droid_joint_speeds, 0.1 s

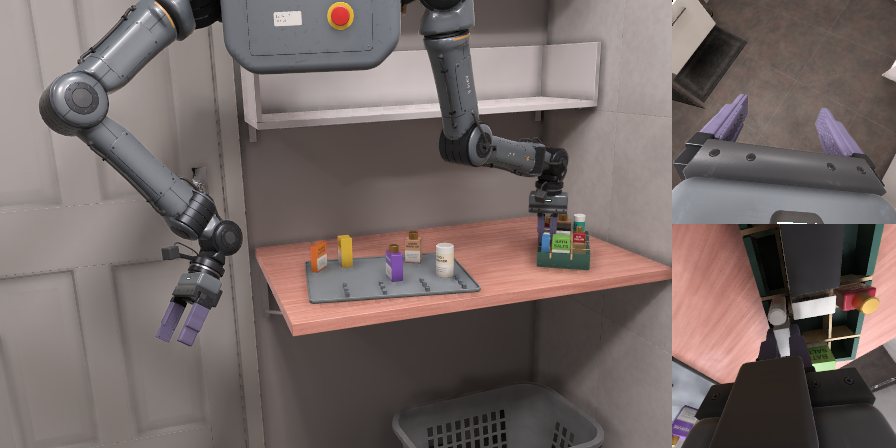R joints 11 7 43 69 14 -81 -40, 371 -556 59, 0 1 -100, -29 -96 -1, 18. L joints -55 32 -37 102 4 -83 -4, -204 271 53, -59 33 -74, 70 67 -26, 94. Torso joints 734. Base. Camera -1241 -125 536, 96 8 -25, 7 -100 -4

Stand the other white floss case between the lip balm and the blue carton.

[0.00, 0.00, 0.00, 0.00, 0.00, 0.00, 0.00, 0.70, 0.00, 0.00, 0.00, 0.00, 0.00, 0.00, 0.00, 0.00, 0.000, 0.000, 0.000, 0.00]
